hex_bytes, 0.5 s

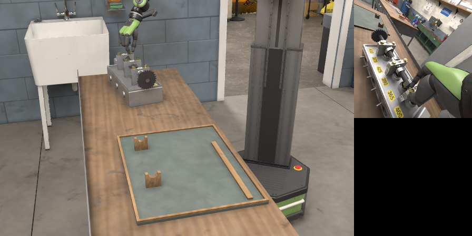R -222 543 1887, 0 100 -1, -60 -1 -80, 7, tips 14 32 125, 18 63 125, 7 45 70, -11 41 61. Base. Camera 1562, -1 43 90, 100 1 0

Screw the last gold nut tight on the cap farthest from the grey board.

800800800800800800FFF81B89D7EF7FC7637E1800800800800800800800800800
